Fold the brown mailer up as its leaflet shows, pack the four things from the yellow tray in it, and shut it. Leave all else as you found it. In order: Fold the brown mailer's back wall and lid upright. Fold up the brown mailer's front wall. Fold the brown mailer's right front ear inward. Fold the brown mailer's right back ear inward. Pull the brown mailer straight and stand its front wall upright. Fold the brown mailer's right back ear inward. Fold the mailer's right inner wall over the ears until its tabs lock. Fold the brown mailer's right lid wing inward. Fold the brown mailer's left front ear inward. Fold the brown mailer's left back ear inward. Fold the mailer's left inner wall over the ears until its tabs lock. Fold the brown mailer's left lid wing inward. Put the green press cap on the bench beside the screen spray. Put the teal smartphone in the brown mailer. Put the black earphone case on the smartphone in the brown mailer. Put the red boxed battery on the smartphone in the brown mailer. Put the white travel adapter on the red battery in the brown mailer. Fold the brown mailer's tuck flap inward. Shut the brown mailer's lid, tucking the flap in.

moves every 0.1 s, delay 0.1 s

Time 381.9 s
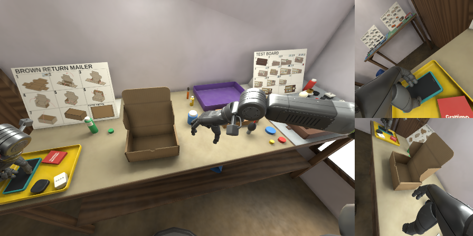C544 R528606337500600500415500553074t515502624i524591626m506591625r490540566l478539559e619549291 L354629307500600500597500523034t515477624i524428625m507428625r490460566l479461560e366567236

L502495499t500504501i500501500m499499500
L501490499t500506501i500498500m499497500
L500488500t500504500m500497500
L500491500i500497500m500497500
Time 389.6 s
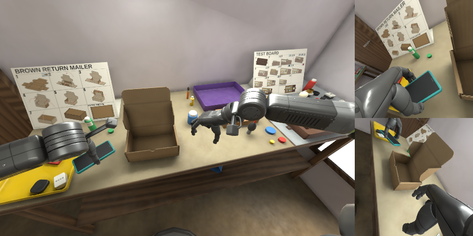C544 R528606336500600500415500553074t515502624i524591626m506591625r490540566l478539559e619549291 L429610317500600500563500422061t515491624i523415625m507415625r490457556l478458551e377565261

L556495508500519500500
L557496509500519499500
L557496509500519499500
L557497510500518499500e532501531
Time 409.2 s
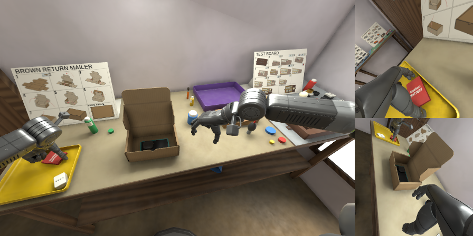C544 R528606337500600500415500553074t515502624i524591626m506591625r490540566l478539559e619548291 L370631326500600500600500492087t514504624i524402625m507402625r490460566l478461560e371570249

Lm500500501
hold
L500503499500500499500t501498500m500502501
Lt501491502i500504501m500505501r500499499l501500499
Lt501485502i499507501m500508501r500500497l501500497
Lt501481501i499508501m500510500
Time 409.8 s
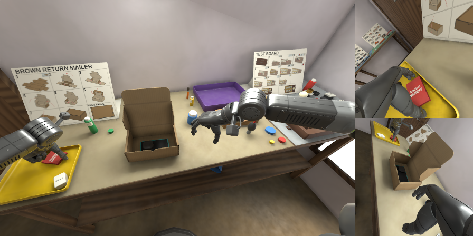C544 R528606337500600500415500553074t515502624i524591626m506591625r490540566l478539559e619548291 L370631326499600500600501492086t515504624i524403626m507403625r490460566l478461559e371571249

Lr500500497
Lt501486500i500504500m500507500r500500497l501499497
Lt501487500i500506500m500506500
Li500507500m500507500r500500497
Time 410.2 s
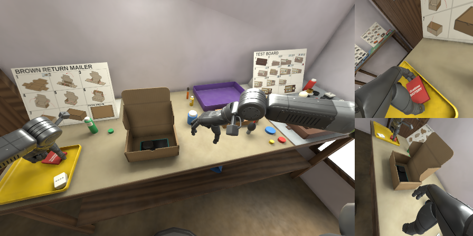C544 R528606337500600500415500553074t515502624i524591626m506591625r490540566l478539559e619548291 L370631326500600500600500492069t515494625i523409626m507410625r490460562l479461556e371570249

Lt500487499r500499497l500500498
Ll500500498
Lt500486499m500507500r500499497l500500498
Lt500485499i500507499m500508499l500499498
hold
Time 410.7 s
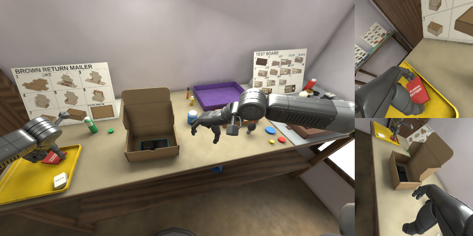C544 R528606337500600500415500553074t515502624i524591626m506591625r490540566l478539559e619548291 L370631326500600500600500492068t515494625i523411626m507411625r490459558l479460553e371571249

Lt500484499m500509499r500499499
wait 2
L500502498r499499499l500499500
L500499498
L500494498
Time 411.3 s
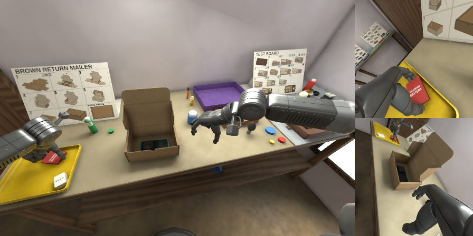C544 R528606337500600500415500553074t515502624i524591626m506591625r490540566l478539559e619548291 L370631326500600500600500492067t515494625i524412625m507412624r490458556l478459551e371570249

L500486499
L500477499
L501472499
L501475499
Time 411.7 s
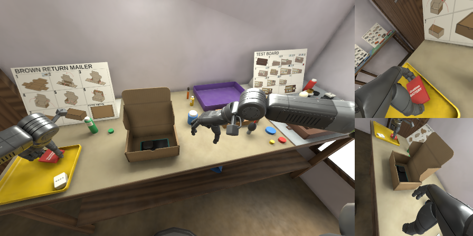C544 R528606337500600500415500553074t515502624i524591626m506591625r490540566l478539559e619548291 L370626325500600500600500492067t515494625i524412625m507412625r490458556l478458551e371569248

hold
L500495499
hold
hold
L518493497500508500500t502484499r500499500
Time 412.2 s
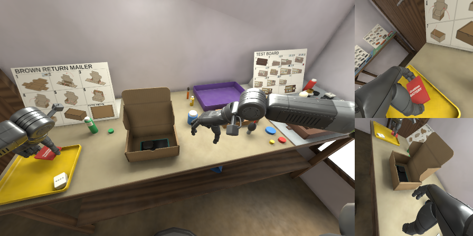C544 R528606337500600500415500553074t515502624i524591626m506591625r490540566l478539559e619548291 L370621325500600500600500492067t515494625i524412625m507412625r490458556l478458551e371567248

L537487495500515500500e498494497
L550484494500521500500e498493498
L549486493500521500500e499494500
L549490493500521500500e500499501
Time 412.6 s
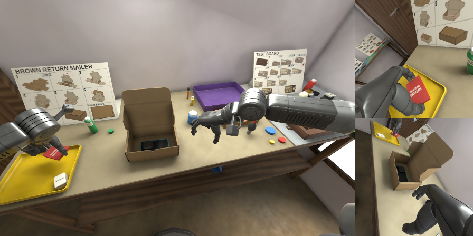C544 R528606337500600500415500553074t515502624i524591626m506591625r490540566l478539559e619548291 L386617324500600500595500469067t516494624i524411625m507412625r490457556l478458551e370565247

L548491493500521500500e502499504
L549493494500521499500e503499507
L549493494500521499500
L549493493500521499500t499484499i499507500
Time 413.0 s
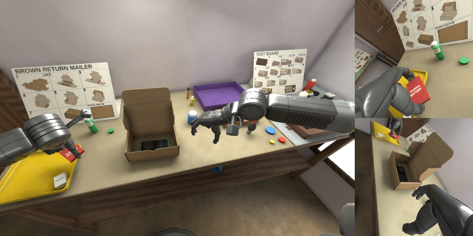C544 R528606337500600500415500553074t515502624i524591626m506591625r490540566l478539559e619548291 L404614322500600500583500444067t516494624i524411625m507412625r490457556l478458551e371565249

L548492493500520500500
L548491493500520500500
L549491494500521500500e510498518
L549491495500520500500e510496520
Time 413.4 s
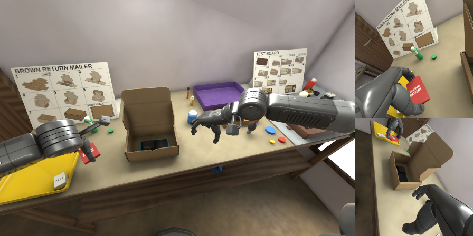C544 R528606337500600500415500553074t515502624i524591626m506591625r490540566l478539559e619548291 L423611319499600500565501424067t515494624i523411625m507412625r490457556l478458551e374565255

L550492496499520499500
L552494499499518499500
L554494503500516500500
L556496506500515500500
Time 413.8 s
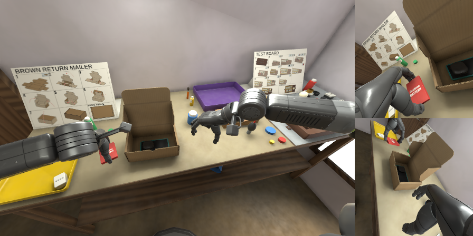C544 R528606337500600500415500553074t515502624i524591626m506591625r490540566l478539559e619548291 L442609319500600500544500410067t515494624i523411625m507412625r490457556l478458551e381565266

L557497508500514500500e535500538
L557498510500513499500e536499535
L557498510500513499500e538499533
L551498513500512499500e537501528
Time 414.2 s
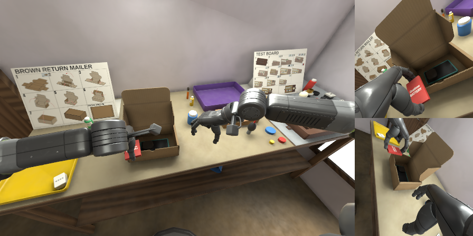C544 R528607337500600500415500553074t515502624i524591626m506591625r490540566l478539559e619548291 L464608323500600499527500404067t515494624i523411625m507412625r490457556l478458551e394566280

L545498518500510500500e535499525
L535498526501506500500
L527499531
L518501533501501499500
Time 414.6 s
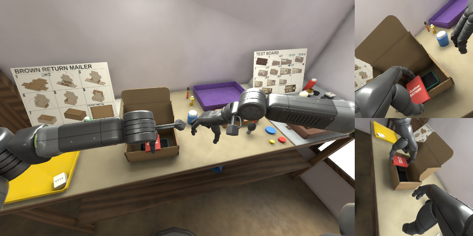C544 R528606336500600500415500553074t515502624i524591626m506591625r490540566l478539559e619548291 L478608331499600499518499402067t515494624i523411625m507412625r490457556l478458551e404565287

L512505531
L506513525
L502521517
L500528509e504512499
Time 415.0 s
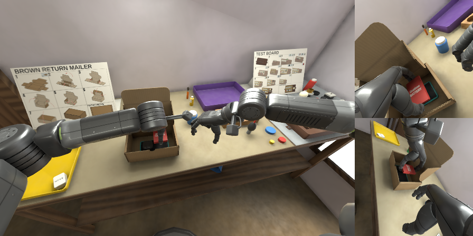C544 R528606336500600500415500553074t515502624i524591626m506591625r490540566l478539559e619548291 L483613343500600499517499402067t515494624i523411625m507412625r490457556l478458551e412567290

L499532503
L499532500
L499528499
L499521499
